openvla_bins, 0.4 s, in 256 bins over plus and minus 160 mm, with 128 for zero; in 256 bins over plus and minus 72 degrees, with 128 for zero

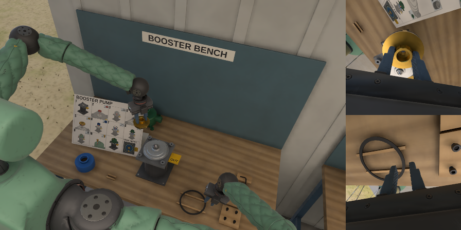R 176 418 1288, -28 62 73, 90 44 -4, 24. L -159 22 1352, -4 71 70, 86 -34 39, 35. Base. Camera 1997, 4 -71 -70

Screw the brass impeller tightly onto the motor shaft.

128 128 128 128 128 128 57 171 181 102 128 117 118 0 128 128 128
